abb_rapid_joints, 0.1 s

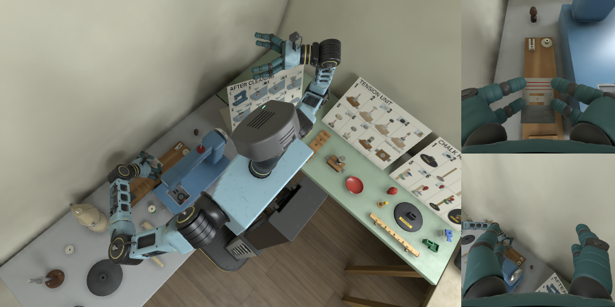R joints 13 61 66 142 -65 89 -78, 304 -266 614, 78 56 -28, 61 -79 10, 112, tips 19 -66 131, 19 66 131, -19 66 131, -19 -66 131. L joints 32 48 -56 88 99 -58 13, 446 127 85, -1 -70 -71, -100 2 0, 30, tips 19 23 109, 19 -23 109, -19 -27 111, -19 27 111. Torso joints 806. Base. Camera -2 308 1290, 18 -35 -92, -73 -68 12
T_ROB_R: MoveAbsJ [12.9,60.8,65.5,141.6,-65.3,89.0,-78.4], vmax, fine, tool0;
T_ROB_R: g_MoveTo 111.7;
T_ROB_R: Set_thumb [18.6,-65.9,131.2];
T_ROB_R: Set_index [18.6,65.7,131.2];
T_ROB_R: Set_middle [-18.6,65.7,131.2];
T_ROB_R: Set_ring [-18.6,-65.7,131.2];
T_ROB_L: MoveAbsJ [31.9,47.7,-55.6,88.0,99.3,-57.6,13.3], vmax, fine, tool0;
T_ROB_L: g_MoveTo 30.0;
T_ROB_L: Set_thumb [18.6,23.5,108.8];
T_ROB_L: Set_index [18.6,-22.8,109.1];
T_ROB_L: Set_middle [-18.6,-26.7,110.9];
T_ROB_L: Set_ring [-18.6,26.6,110.8];
Set_torso [805.7];
Set_base [0.0,0.0,0.0];

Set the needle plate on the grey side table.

T_ROB_L: MoveAbsJ [29.5,55.3,-52.1,92.3,104.9,-60.7,9.8], vmax, fine, tool0;
T_ROB_L: g_MoveTo 29.8;
T_ROB_L: Set_thumb [18.6,23.5,108.7];
T_ROB_L: Set_index [18.6,-22.7,108.9];
T_ROB_L: Set_middle [-18.6,-12.6,100.3];
T_ROB_L: Set_ring [-18.6,12.1,99.3];
